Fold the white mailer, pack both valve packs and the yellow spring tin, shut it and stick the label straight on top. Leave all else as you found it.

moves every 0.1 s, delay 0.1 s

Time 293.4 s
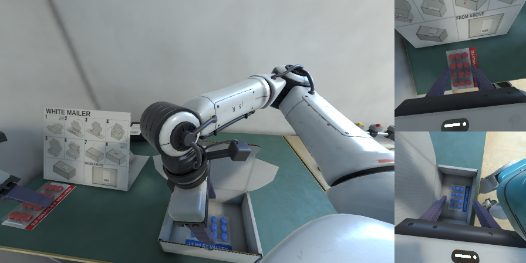C533 R505591286525597504488507401086e548525330 L382602301503597524598502482067e378521211 E468533

R499498488 L543492475499512500500
R499499488 L544491475499511500500
R499499492 L544491475499511500500e501491487
L543492475499512500500e501491489
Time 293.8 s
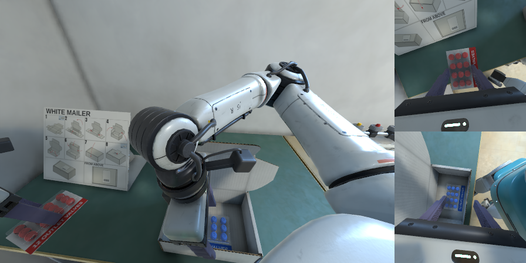C533 R505591282525597504488507401086e544523329 L402598290506597523594503465067e378517203 E468533

L543492476500512500500e501493490
L544492476500511500500e502492493
L544492475500511499500e504492496
L543492475500512499500
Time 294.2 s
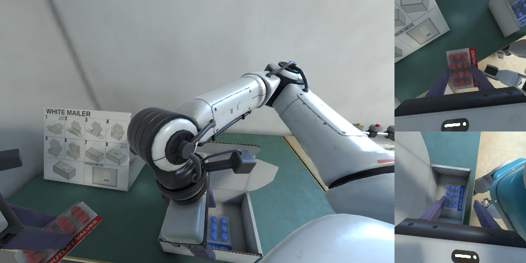C533 R505591282525597504488507401086e544524329 L421595279509597522586504449067e379513200 E468533

L543492476500512500500
L544492476500511500500
L544492476500511500500
L540492477500511500500e509485507
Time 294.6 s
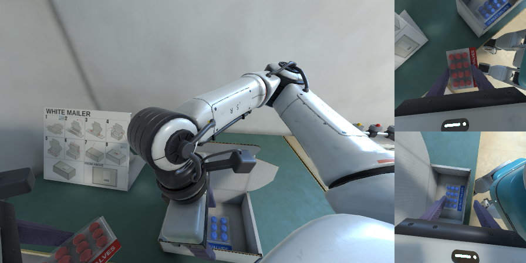C533 R505591282525597504488507401086e544524329 L440591268512597521576505435067e381509201 E468533

L525495486500507499500
hold
hold
hold
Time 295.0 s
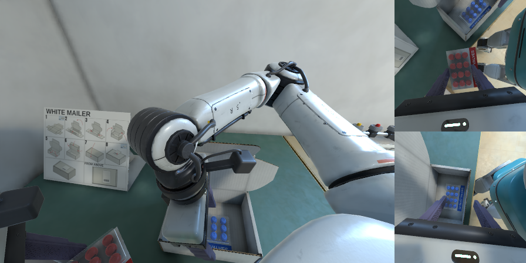C533 R505591282525597504488507401086e545524329 L447590264514597520571504430067e383506202 E468533

L500500500
B500500495
B499500485
B498500475
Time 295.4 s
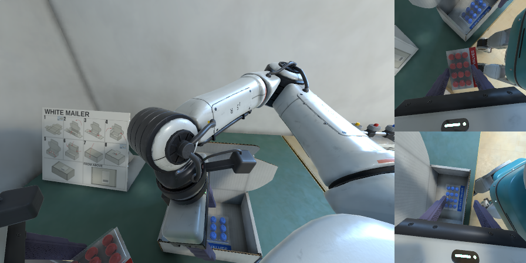C533 R505591282525597504488507401086e545524329 L447590264514597520571504430067e383506202 E468533

B497500466
B496500457
B496500448
R501500500 B496500440
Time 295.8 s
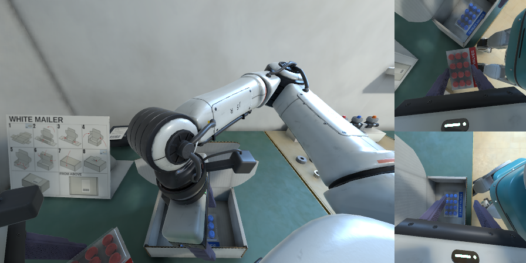C533 R505591282525597504488507401086e544524329 L447590264514597520571504430067e382506202 E468533

L501500501 B495501434
B494501430
B494500426
B494500424
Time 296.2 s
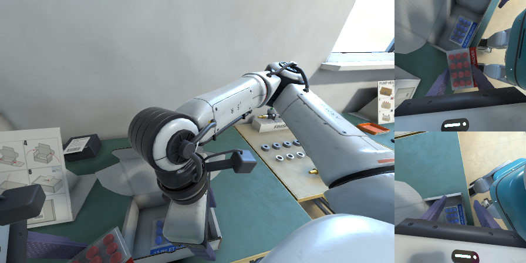C533 R505591282525597504488507401086e545524329 L447590264514597520571504430067e383506203 E468533

B494500422
B494501422
B494501424
B494500427
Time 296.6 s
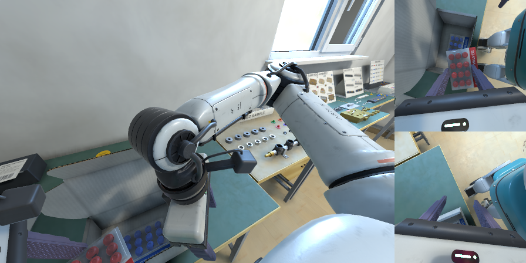C533 R505591282525597504488507401086e545524329 L447590264514597520571504430067e383506202 E468533

B495500431
B495500436
B495500443
B496500451
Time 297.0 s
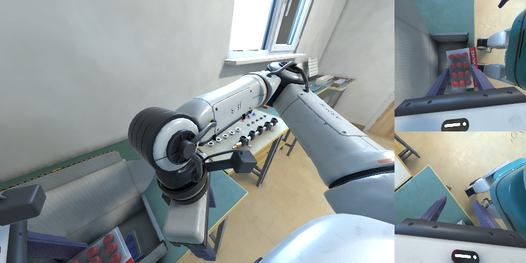C533 R505591282525597504488507401086e545524329 L447590264514597520571504430067e383506202 E468533

B497501459
L499500500 B498500468
B498500478
B499500488
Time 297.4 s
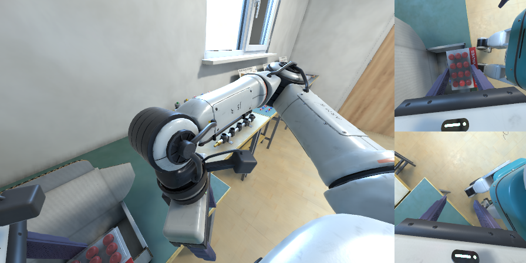C533 R505591282525597504488507401086e545524329 L447590264514597520571504430067e382506202 E468533

R499500500 L499500499
L499500499
hold
hold
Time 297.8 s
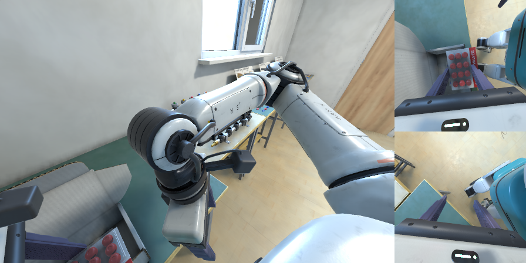C533 R505591282525597504488507401086e544524329 L447590264514597520571504430067e382506202 E468533

E501500
E515503
E543507
E577513
E607518
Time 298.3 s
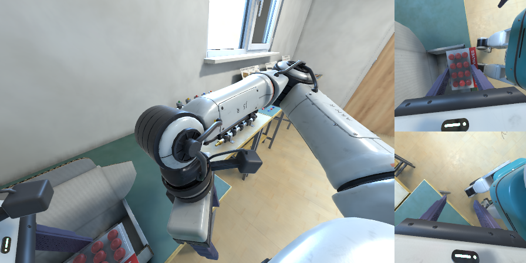C534 R511590281525597501478507403086e555523323 L451589269516597519564504423067e380506214 E474534

E625521
E629522
E618520
E593516
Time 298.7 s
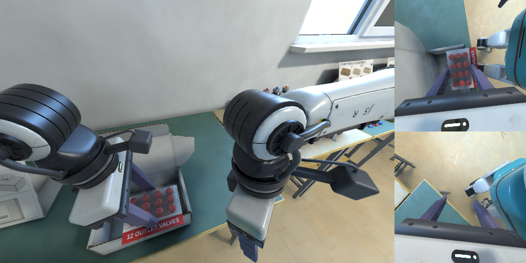C539 R536588267522597488432507427086e596521282 L479587287523597508516504401067e390504276 E505539

E558510
hold
hold
hold
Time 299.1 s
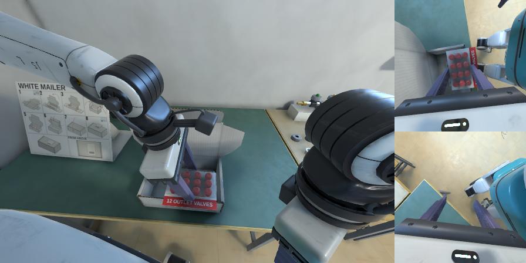C542 R545587256519597483415507447086e606520255 L495586291525597502490504401067e406503302 E520542

hold
hold
hold
L499509508502500500500
L498517516505500500500
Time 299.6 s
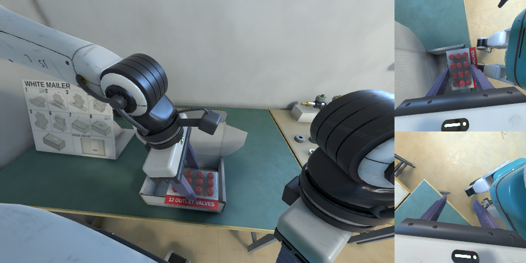C542 R545587256518597483415507448086e606520254 L495588292524597503490505401067e407504303 E520542

L499519520506500499500
L499519519506500499500
L497522515
L495524510
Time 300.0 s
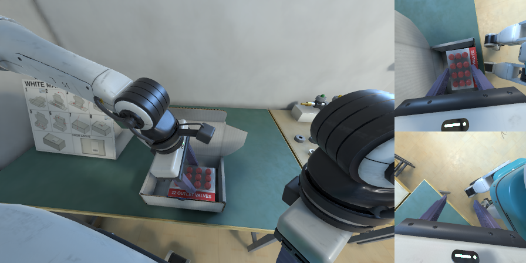C542 R545587256518597483415507448086e606520254 L494597300525596510489513401067e407508306 E520542

L495524507498499500500e499511505
L495523506496499500500e499510504
L496519505497500501500e499510505
L496513504
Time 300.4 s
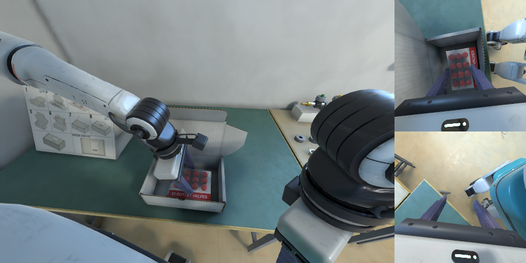C542 R545587256518597483415507448086e607520254 L492607303525597506490508401067e406513308 E520542

L497511503499500500500
L498510502499500500519e496511503
L499506502
hold
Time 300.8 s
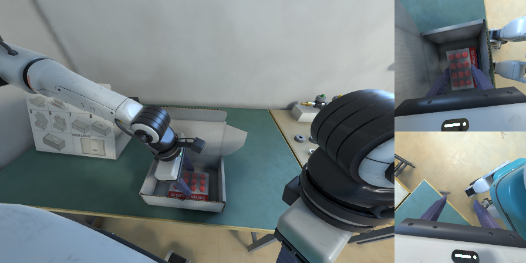C542 R545587256518597483415507448086e607520254 L491611304525597505490507401080e406516309 E520542

L500501500500500500500
hold
hold
L500497499
L502483496502500500500
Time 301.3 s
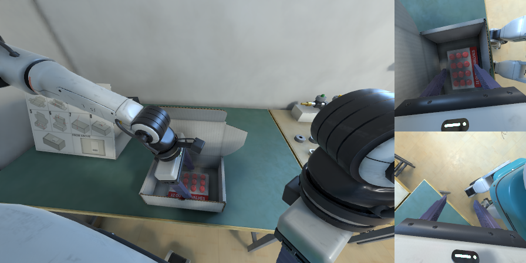C542 R545587256518597483415507448086e606520254 L491611304525597505490507401086e405516309 E520542

L504468492503500500500
L505462489
L503463487
L497464486495500500500e490487487
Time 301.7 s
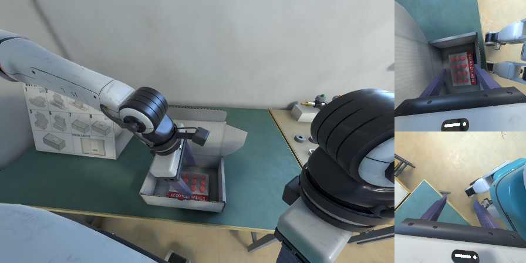C542 R545587256518597482415507448086e606520254 L492595299525597507490510401086e404509305 E520542

L493467486491500501500
L495480491
L498494497498500500500
L500500500499500500500
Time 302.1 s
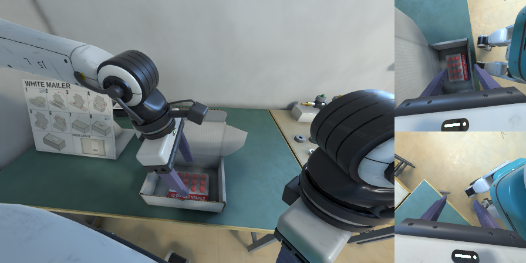C542 R545587256518597483415507448086e606520254 L490586295524597500490502401086e400507301 E520542

hold
L500496499500499500507
L501477495501496500500
L501457492501492500512
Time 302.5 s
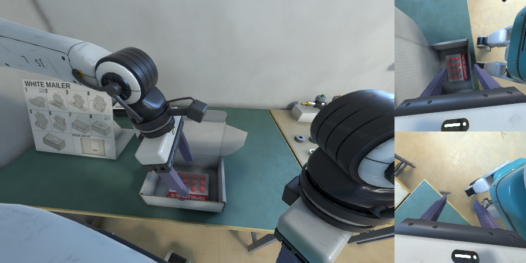C542 R545587256518597482415507448086e607520254 L491582294524597501493502400086e400506300 E520542

L502448491501490500500e498477483
L501447492501490500514e499476481
L499446496501489499500e498480481
L496447502502488499500e498483483
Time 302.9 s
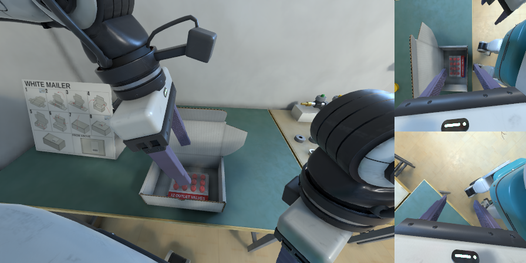C542 R545587256518597482415507448086e606520254 L491558291525597507509505401098e399496292 E520542

L493449511502488499500e498487486
L491453521501488499500e497492489
L486463533501488499500
L482473542501488499500
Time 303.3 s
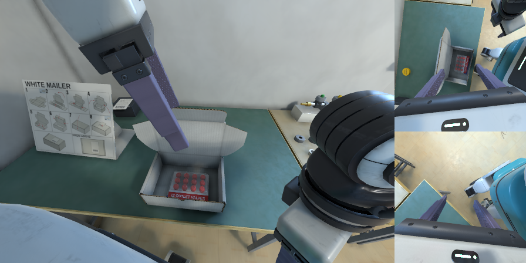C542 R545587256518597483415507448086e606520254 L486538300525596513527506404100e397493287 E520542

L481484549501489499500
L481493551502491500500
L480500552502492500500e495509504
L480504553502492499500e496509504
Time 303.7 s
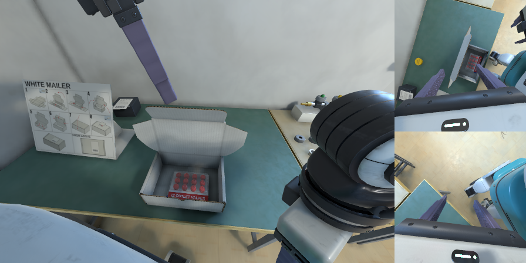C542 R545587256518597483415507448086e606520254 L478533322524595518541507409100e395497289 E520542

L481507553502492499500e497510507
L482510552502492499500e499510508
L482513552502491498500e499510508
L481515552502489498500e500510508
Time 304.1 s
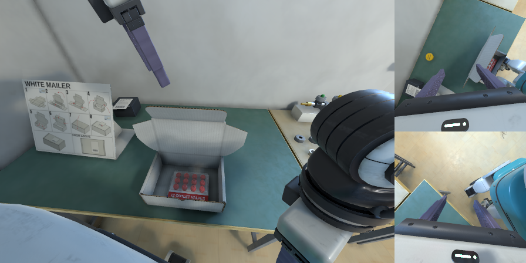C542 R545587256518597483415507448086e606520254 L469537344524594522553507415100e394501292 E520542

L482519551502488498500e500510508
L484524549503487497500e500511508
L485529546503485496500
L487534543503484496500
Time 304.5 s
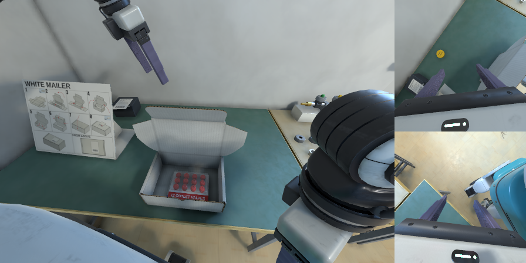C542 R545587256518597483415507448086e606520254 L462546366523593529569505428100e394506296 E520542

L491538541503484496500
L495541539503486495500
L498541539503489496500
L500540539503491497500
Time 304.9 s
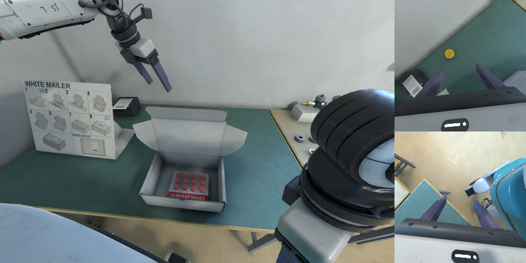C542 R545587256519597483415507448086e607520254 L459563383522590537583502444100e396512301 E520542

L504539539502493497500
L506539540502494498500e523512519
L508538541502496498500e528513521
L509538541502498499500
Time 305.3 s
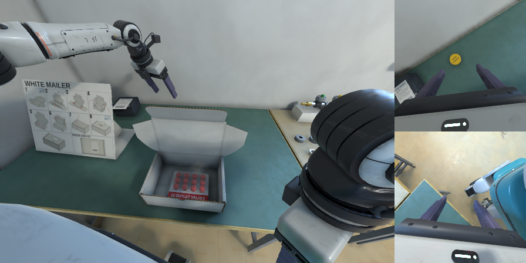C542 R545587256519597483415507448086e606520254 L461580401522589540588500452100e406518310 E520542

L509538540502498499500
L509540538
L507545528
L505547517
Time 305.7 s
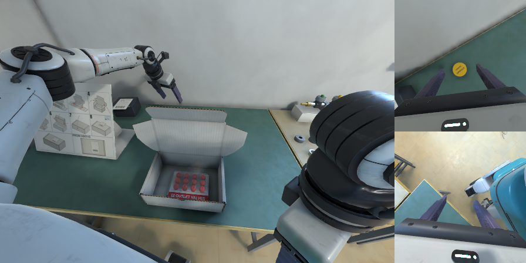C542 R545588256519597483415507448086e606520254 L464598416522589541589499454100e422531319 E520542

L503530508
L502511502
hold
L500500500500499500500
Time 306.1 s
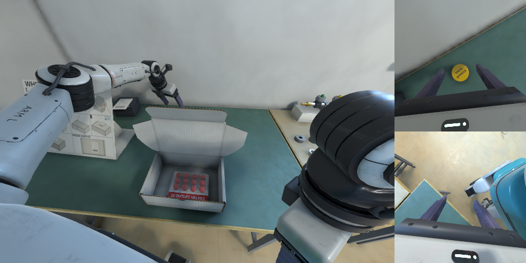C542 R545587256518597483415507448086e606520254 L465606418522588542589500454100e425536320 E520542

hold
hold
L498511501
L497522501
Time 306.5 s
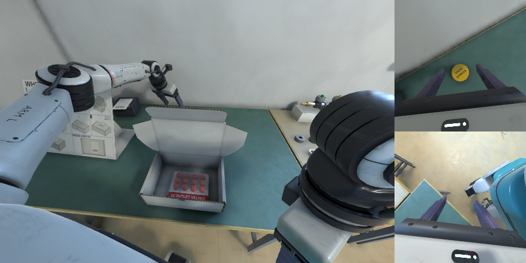C542 R545588256518597483415507448086e606520254 L464607418522588542589500454100e425537320 E520542

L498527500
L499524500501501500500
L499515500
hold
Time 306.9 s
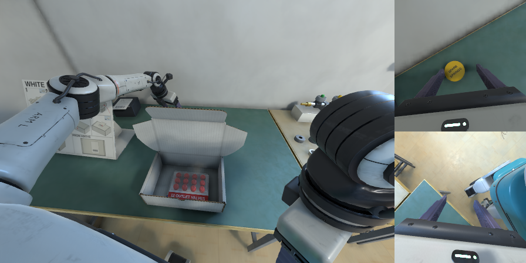C542 R545587256518597483415507448086e607520254 L463617418522588542589500454100e426542320 E520542

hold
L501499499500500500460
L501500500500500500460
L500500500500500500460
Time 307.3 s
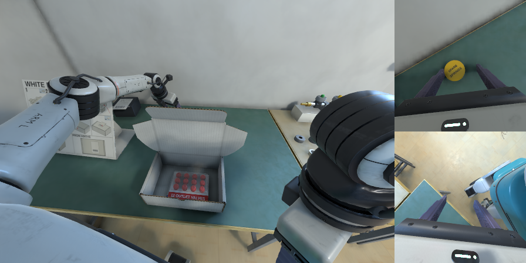C542 R545587256518597483415507448086e607520254 L464617418522588542589500454100e426542320 E520542

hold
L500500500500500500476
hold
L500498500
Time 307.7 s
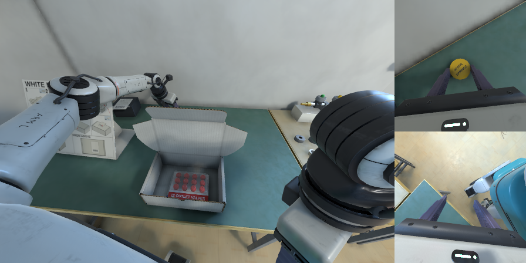C542 R545588256518597483415507448086e607520254 L464617418522588542589500454064e426542320 E520542

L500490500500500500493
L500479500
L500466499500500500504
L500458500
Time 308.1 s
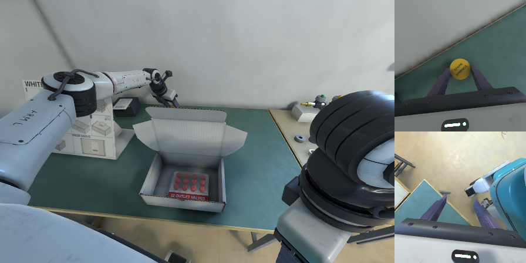C542 R545588256518597482415507448086e607520254 L464608418522588542589500454063e424537319 E520542

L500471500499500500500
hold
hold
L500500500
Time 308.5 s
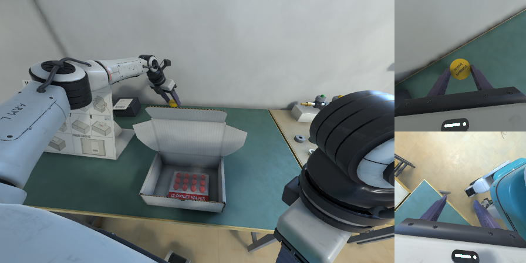C542 R545588256518597482415507448086e607520254 L464601418522588541589500454063e424534319 E520542

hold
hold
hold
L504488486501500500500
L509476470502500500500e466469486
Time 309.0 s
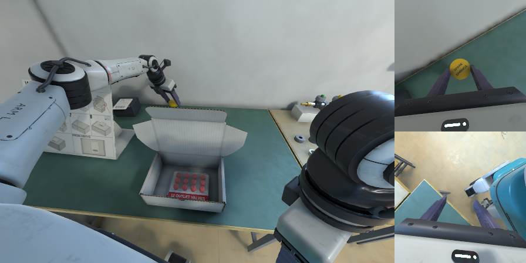C542 R545588256518597482415507448086e606520254 L464600417522588542589500454063e421531318 E520542

L509470462502501499500
L509469460501501499500
L509468460501501500500
L508466460500502500500
